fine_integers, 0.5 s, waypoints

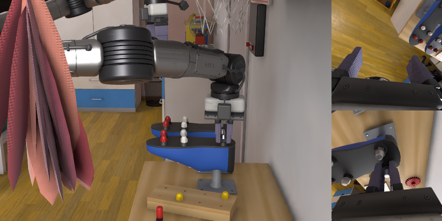R 664 -60 150, 0 0 -100, 95 -30 0, 14. L 544 297 361, 5 -3 -100, 13 -99 4, 94. Camera 375 -1044 500, 14 95 -27, 99 -15 -1
66443,-6011,14965,-25301,-18611,13,1440,54432,29708,36142,30967,2005,671,9400

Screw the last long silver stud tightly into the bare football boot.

66527,-6129,14965,-25520,-18315,13,2940,54457,29666,36170,30964,1997,676,9400
